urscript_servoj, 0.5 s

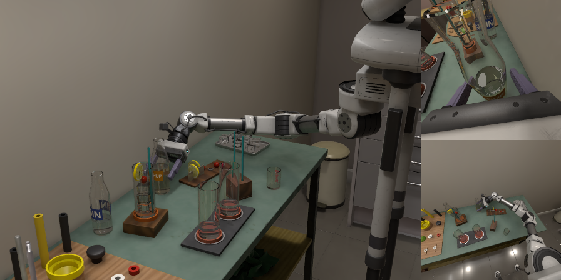R joints 36 67 -77 82 -67 61 -58, 821 233 923, 0 86 -52, 100 0 -1, 83. Torso joints 652. Base. Camera -78 1536 1701, 44 -81 -39, -88 -47 -1
servoj([0.6298, 1.1764, -1.3492, 1.4228, -1.1680, 1.0717, -1.0076])
rq_move(64)
set_torso([0.652])
set_base([0.000, 0.000, 0.0000])

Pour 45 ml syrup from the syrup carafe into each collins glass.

rq_move(142)
set_base([0.000, 0.000, 0.0001])
